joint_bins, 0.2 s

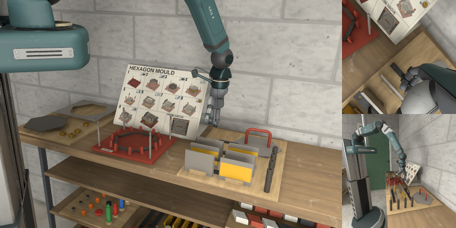R joints -13 71 78 31 -38, 563 108 152, -37 -47 -80, 50 62 -60, 69, tips 22 -14 123, 23 69 98, 5 71 105. Torso joints 965. Base. Camera 96 -760 553, 32 88 -35, 94 -33 3

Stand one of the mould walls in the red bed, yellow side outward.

128 136 120 128 128 181 128 128 128 128 128 128 128 128 128 128 128 128 128
